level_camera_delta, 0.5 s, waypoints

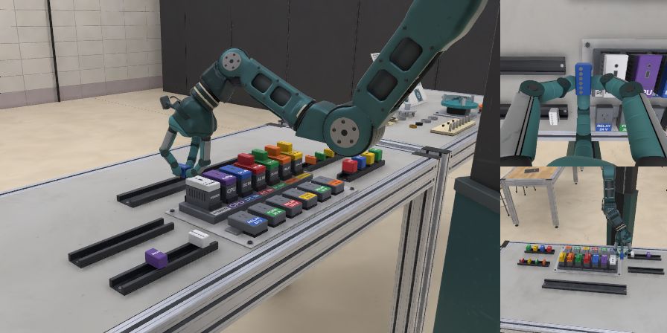R -130 323 961, -17 97 14, 93 12 35, 13, tips 0 -17 151, 14 8 152, -9 5 149. Base. Camera 1245, 1 31 95, 100 -2 0

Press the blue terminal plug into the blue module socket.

R576496592501500500501t500527484i468479474m522486483 B500500500
